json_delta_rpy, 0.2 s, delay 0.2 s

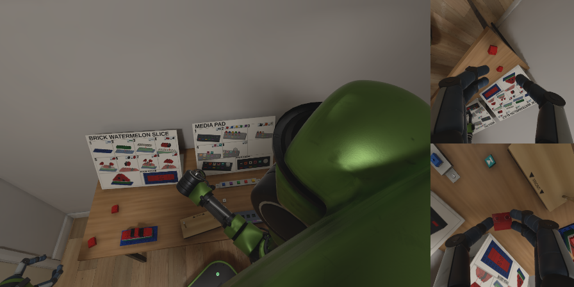R 429 -245 953, 8 6 -100, -46 89 2, 26, tips 0 -22 145, 12 21 147, -12 21 147. L 523 310 1045, 49 -42 -77, 87 19 46, 45, tips 0 32 145, 12 -30 147, -12 -31 147. Base. Camera 86 -51 1815, 45 -42 -79, -68 -74 0

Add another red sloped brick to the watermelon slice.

{"right": {"position": {"x": 1.2, "y": 20.1, "z": 13.2}, "rotation": {"roll": 10.0, "pitch": -2.8, "yaw": -10.3}, "grip": 0.09, "thumb": {"thumb_x": 0.0, "thumb_y": -5.8, "thumb_z": 2.9}, "index": {"index_x": 0.0, "index_y": 5.9, "index_z": 2.9}, "middle": {"middle_x": 0.0, "middle_y": 4.8, "middle_z": 2.9}}}
